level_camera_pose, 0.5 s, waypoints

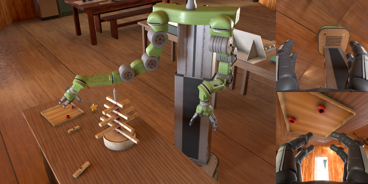R -565 1003 1711, -59 76 27, -42 0 -91, 41, tips 18 -29 146, 18 29 146, -18 29 147, -18 -29 147. L 343 1041 1428, 0 100 0, -89 0 46, 126, tips 18 74 147, 18 -74 147, -18 -74 147, -18 74 147. Base. Camera 1131, -3 48 88, 100 6 0
R359751678441576527458500409041t500500500i500500500m500500500r500500500 L586760607500600500411500546126t500500500i500500500m500500500r500500500 B500500500

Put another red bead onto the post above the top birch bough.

R358752678441577527458500409041 L585760607500600500411500547126
